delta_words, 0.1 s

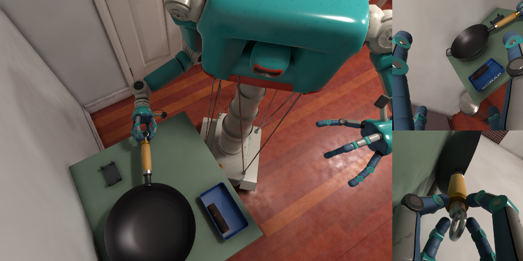R -181 813 354, 16 0 -99, -32 -95 -5, 33, tips 0 -23 123, 23 0 123, 0 23 123, -22 0 123. L 327 510 189, -90 34 -29, -35 -13 93, 126, tips 0 73 123, 73 0 123, 0 -73 123, -73 0 123. Camera 881, 1 90 43, 100 -1 0

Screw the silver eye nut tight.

R near 1 tipaway 0 close 2t500503500i496500500m500496500r503500500 L right 0
